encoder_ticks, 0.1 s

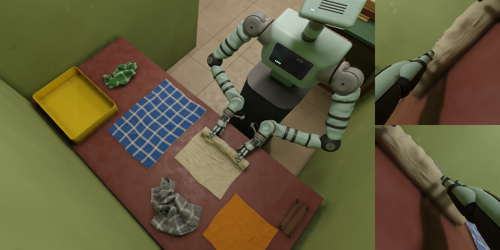R joints 27 30 -64 105 -9 -84 109, 450 -82 -7, 46 -1 -89, 89 0 46, 26, tips 46 87 62, 22 121 80, 4 131 84. L joints 30 37 -69 107 -7 -84 115, 450 108 -8, 46 -1 -89, -89 0 -46, 26, tips 47 -88 62, 22 -123 79, 4 -129 85. Torso joints 265. Base. Camera 927 111 1178, -30 -27 -91, -68 73 1
2351,2386,1319,3243,1944,1096,3285,26,46,87,62,22,121,80,4,131,84,2395,2465,1259,3268,1971,1097,3362,26,47,-88,62,22,-123,79,4,-129,85,265,0,0,2048

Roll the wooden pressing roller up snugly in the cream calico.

2337,2386,1318,3256,1940,1087,3283,26,46,88,62,23,120,82,3,131,81,2381,2467,1259,3283,1966,1087,3361,25,46,-88,62,23,-122,80,4,-128,86,265,0,0,2048
